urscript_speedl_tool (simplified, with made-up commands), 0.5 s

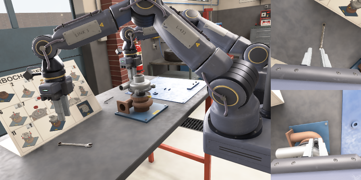R -37 257 926, 0 100 0, 66 0 75, 14. L -264 256 579, 0 100 1, 21 -1 98, 22. Base. Camera 394, -3 32 95, 100 10 0

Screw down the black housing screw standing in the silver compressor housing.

right: speedl(in_tool([0.001, 0.003, 0.001, 0.01, 0.00, 0.43]), a=5)
right: rq_move(240)
left: speedl(in_tool([0.000, 0.000, 0.000, 0.00, 0.00, 0.00]), a=5)
left: rq_move(204)
set_base([0.000, 0.000, 0.000])
